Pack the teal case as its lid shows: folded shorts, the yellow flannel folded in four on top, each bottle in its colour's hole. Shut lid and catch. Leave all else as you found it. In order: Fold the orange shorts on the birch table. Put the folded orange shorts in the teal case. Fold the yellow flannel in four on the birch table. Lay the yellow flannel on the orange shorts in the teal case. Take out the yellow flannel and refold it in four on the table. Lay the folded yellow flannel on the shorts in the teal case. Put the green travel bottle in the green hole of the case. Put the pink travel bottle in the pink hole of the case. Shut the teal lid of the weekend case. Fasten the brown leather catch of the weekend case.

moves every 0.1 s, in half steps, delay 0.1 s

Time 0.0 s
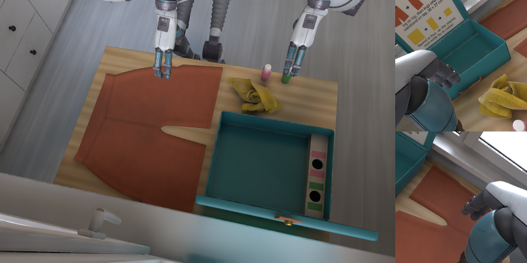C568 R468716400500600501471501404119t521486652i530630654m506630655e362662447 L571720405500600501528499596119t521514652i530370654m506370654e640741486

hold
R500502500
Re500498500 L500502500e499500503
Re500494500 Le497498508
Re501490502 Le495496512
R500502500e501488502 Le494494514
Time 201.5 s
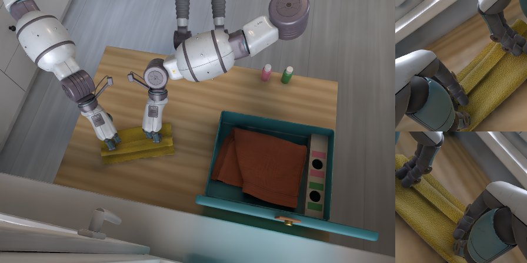C568 R410770349499600501541501409001t522549651i530569653m506573654e340666457 L448769356500600501511499599012t521458653i530426655m506426654e560683413

Rt500497501i500502500 L500502500t500502500
Ri500502501m500501501
R502502499t500498501
Rt500498501 Lt500501501
L500502500
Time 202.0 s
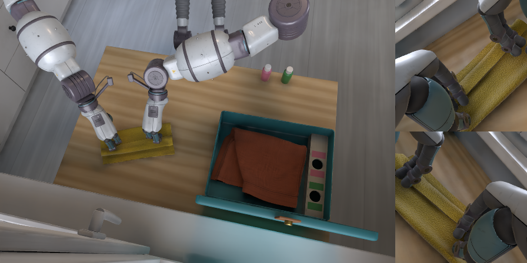C568 R410770349499600501541501409006t522546652i530571654m506573654e340667457 L448769356500600501511499599012t521459653i530426655m506426654e560683413

R500502500
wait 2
R501502497 L501502497t500504500i500497500m500496500
R502502495t500498500i500502500 L499502494t500503500i500498500m500497500
R504502494t500494500i500506500m500504500 L499502494t500507500i500494500m500493501
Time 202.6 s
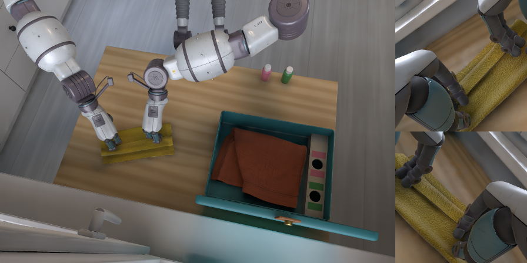C568 R410770349499600501541501409006t522545653i530570654m506573654e340667457 L448769356500600501511499599012t521459653i530426655m506425654e560683413

R504502494t500497500i500504500m500501500 L499502494t500504500i499496500m500496501
R502502495t500493501i500507501m500505501 L499502494t501507500i499493500m501493501
R502502495t500495501m500504501 L498502492t501505500i500496500m501496500
R501500493t500491501i500509501m500509501 L500502491t501508500i500493500m500492500
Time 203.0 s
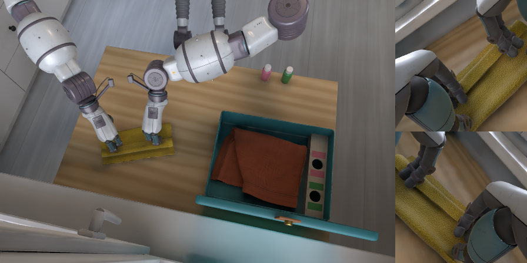C568 R411770348499600501541501409012t521542653i530574654m506574654e341667456 L448769354500600501511499599022t521463653i529421654m506421654e559683413

R501502493t500494501i500506501m500505501 L501502493m500494500
R501502493t500491500i500508500m500508500 L499502494t500509500i500492500m500491500
R502502495t500494500i500505500m500505500 L499500494i500493500
R504502494t500491500i499508500m500509500 L499500494t500510500i500491500m500491501
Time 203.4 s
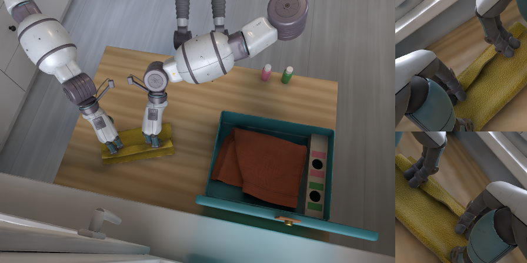C568 R411770346499600501541501409025t521536653i530581655m506580654e341667455 L448769353500600501511499599035t522470653i529414654m506414654e559684413

R504502494m500506500 L499502494t500508500i501493500m499493501
R504502494t500490500i500508500m500508500 L499502494t500509500i501494500m499492500
R502502495t500491500i500506500m500506500 L501502493t500507500i501495500m499493500
R504502494t500488500i500508500m500509500 L501500493i500495500m500493500
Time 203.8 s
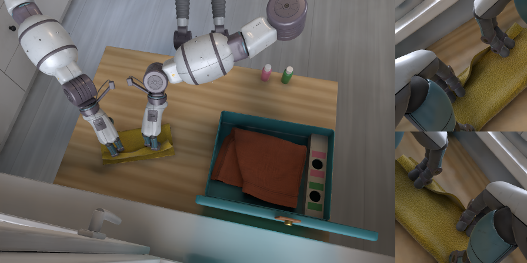C568 R412770345499600501541501409038t521529653i529588654m506588654e342667454 L448769352500600501511499599053t522479653i530405654m506406654e558684413

R504502494t500490500i500507500 L498502492t500501500i500494500m500493500
R504502494t500487500i500510500m500510500 L498500492t500498500m500495500
R502502495t500489500 L499502494t500497500m500495500
R502502495t501487500i501510500m500510500 L499500494t500498500i499500500m500499500
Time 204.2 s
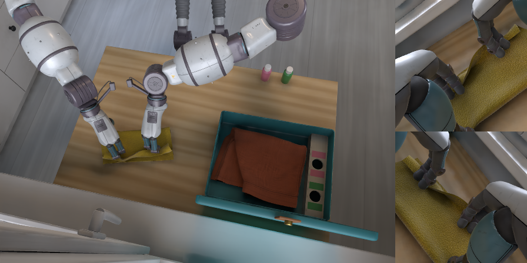C568 R412770344499600501541501409056t521520653i529596654m506597654e343667453 L448769350500600501511499599064t522483653i530399654m506398654e558684413

R502502495i501508500 L499502494t500502500i499500500m500501500
R502502495t501489499i501509499m500509500 L499500494t500505500i500499500
R502502495t500491499i500507499m500507500 L499502494
R502502495t500492500i500506500m500507501 L499500494t500505501i500496501m500498501
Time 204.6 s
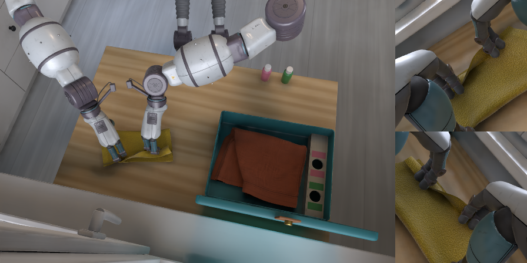C568 R413770343499600501541501409076t522510653i530606654m506606654e344668452 L448769349500600501511499599064t522483653i529399654m506398654e557684413

R502502495t500492500i500506500m500507501 L501502493t500502501i500498501m500499501
R504502494t499497501i500500501m500504501 L500500491t500504500i500494500m500495500
R504502494t499502500i500495500m500501500 Lt500501500i500497500m500497500
R504502494t499503501i500498501m500499500 L499502494t500505500i500493500m500493500
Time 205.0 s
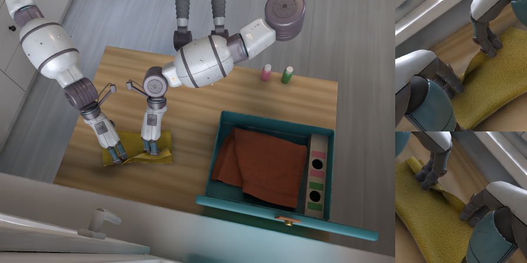C568 R413770342499600501541501409088t522504653i530612654m506612654e344668452 L448769348500600501511499599070t521487654i530396655m506397655e557684413

R502502495t500501500m500501500 L499502494t500502500i500497500
R502502495m500501500 L498500492t500505500i500495500m500492500e495494498
R502502495t500499500i500502500 L499500494t500505500i500494500m500491500
R502502495 Li500494500
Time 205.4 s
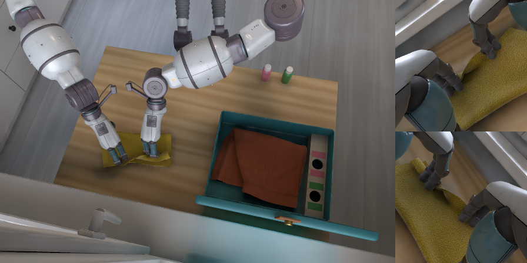C568 R414770341499600501541501409086t522505653i530610655m506612654e345668451 L448769347500600501511499599080t521491654i530391655m506390654e556684412

Li500499500
Ri500502499 L501502497
Rt500499500 Li500502500
Ri500502500 Lm500501500
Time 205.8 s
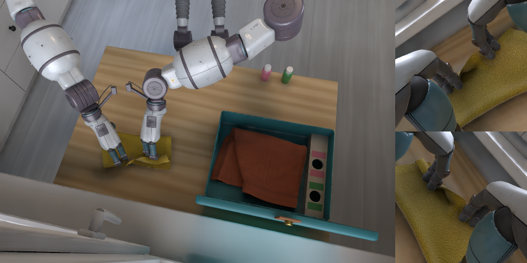C568 R414770340499600501541501409087t522504653i530611655m506612654e346668450 L448769346500600501511499599090t521496654i530387655m506384654e556683412

Ri500502500
L503500496m500502500
L507500492m500502500
Rt499499500 L512500485m500502500
Ri499501500 L515502481m500502500
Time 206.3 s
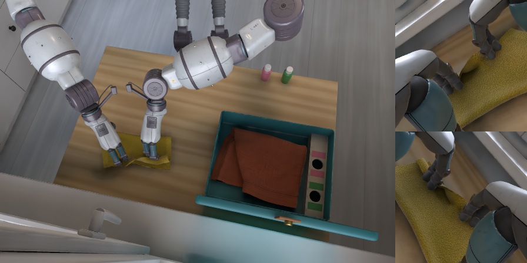C568 R414770340499600501541501409088t522504653i530612654m506612654e346668450 L448769345500600501511499599089t521496654i530388655m506386654e556683412

L517502480
Rm500501501 L516502478
Ri500501501 L516500478
L516500478
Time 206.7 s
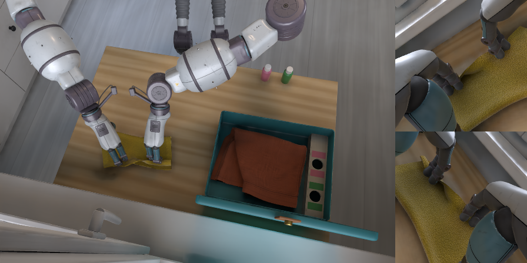C568 R414770340499600501541501409088t521504653i529613654m506612654e346668450 L451769342500600501511499599087t521496654i530388655m506388654e558684413

L517498480i500500499e504492498
Ri501500500 L515494481m500501500
L512486485t500498500i500501500
Rt500503500i500502499m500500499 L510480488t500492500i500504501m500504500
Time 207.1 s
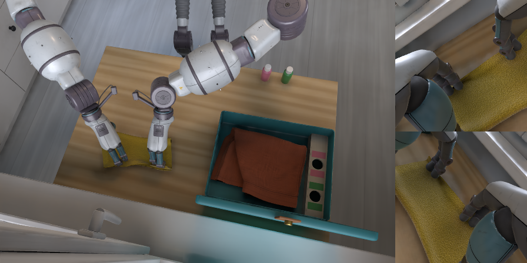C568 R414770340499600501541501409088t521504653i529613655m506612655e346668450 L454769338500600501511499599087t521496654i530388654m506388654e559683413

Rt500507500i500499500m500498499 L506476490t501488500i500507501m500505500
Rt500509500i500498500m500497499 L504476494t500501500i500499500m500499500
Rt500505500m500497500 L501480497i500497499
Rm500497500
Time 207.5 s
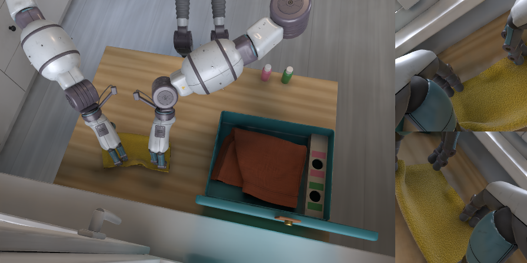C568 R414770340499600501541501409082t521509653i530612655m506611654e346668450 L456764336500600501511499599075t522488654i530393655m506392654e560681412

Li500499500
hold
R500500500 L500500500
R500498500 L500498500t500499500i500502500m500502500
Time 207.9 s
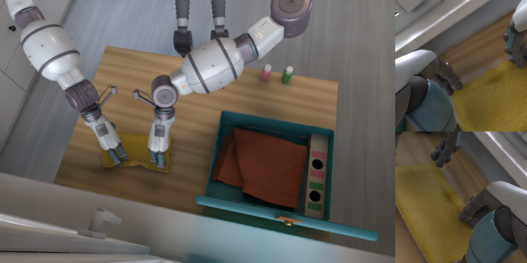C568 R414770340499600501541501409079t521511653i530611655m506609654e346668450 L456763336500600501511499599085t521495654i530389655m506389654e560680412

R500492500500498500500t500498500 L502492499500504500500t500498500m500501500
R500484500500496500500m500498501 L506484499500510500500t500501500i499500500
R498474501500494500500i500497500 L511474499498516501500t500498500i500503500m500503500
R498466501499494498500t500502500m500497500 L513468500498518501500t500497500i500505500m500505500
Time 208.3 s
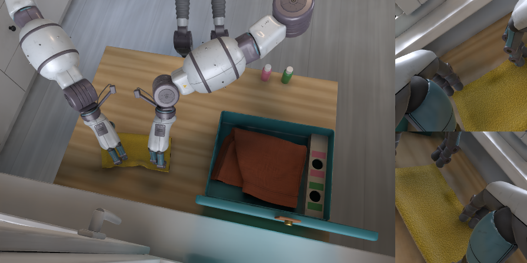C568 R414768340499600501543501410079t521509653i530611655m506608655e345667451 L457761335500600501515499599084t521494654i530390655m506390654e562679413

R498466501499492498500t500503500i500497500m500496500 L516466501498520501500
R496468500500490500500t500505500i500495500m500495500 L516466501500520500500t500495500i500505500m500505500
R491472500500480500500t500504500i500497500m500495500 L520470503500524500500t500497500i500505500m500505500e534476505
R489474501500470500500t500504500i500495500m500495500 L521472505500526500500t500495500i500505500m500505500e537474506
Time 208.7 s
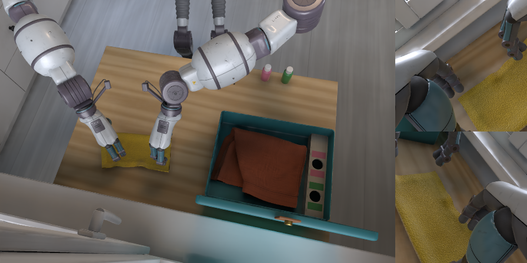C568 R413761341500600500549500413071t521513653i530606655m506603655e344666453 L460754336500600500529500596074t521490654i530396655m506396654e568676413

R484478504500466500500t500504500m500495500 L524472508500526500500i500505500m500505500
R482478505500464500500t500504500i500494500m500495500e495508507 L524472512500526500500t500495500i500505500m500505500
R477476503500464500500t500504500m500495500 L530470514500526500500t500493500i500505500m500505500
R474478507502464499500t500504500i500494500m500495500 L531472518501528502500t500495500i500505500m500505500
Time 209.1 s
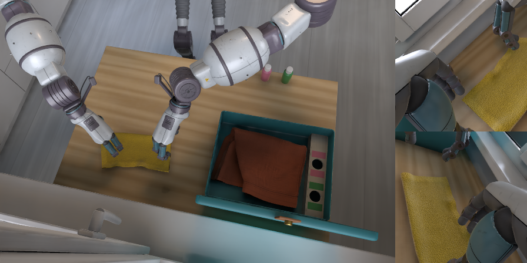C568 R410757341500600500569500427061t522517653i530601655m506597655e342667454 L465748337500600499547501588063t521485654i530402655m506402654e576671415

R468484507503464501500t500504500i500495500m500495500 L535476520503526501500t500493500i500505500m500505500
R465484507500464500500t500505500i500494500m500495500 L536476522503526501500i500505500m500505500
R462484508500464500500i500494500m500495500 L538476526502526499500i500505500m500505500
R462486508500466500500t500504500i500494500m500495500 L540478525500526500500t500496500i500505500m500505500
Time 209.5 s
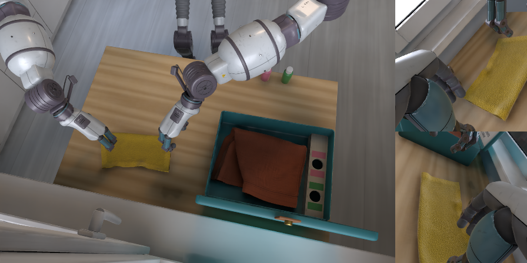C568 R404753342500600500585500447050t522522653i530594655m506591655e342670455 L472743342500600499563500578049t522478654i530409655m506408654e586668418

R468488507500472500500t500504500i500494500 L532482522500520500500t500495500i500504500m500505500
R478494505501480502500t500504500i500495500 L524488517503514501500t500495500e526490511
R487500502t500504500e504496494 L511496508503508501500t500499500m499500500
Rt500501500i500498500m500499500e504492494 Lt500493498i500505499m500502499
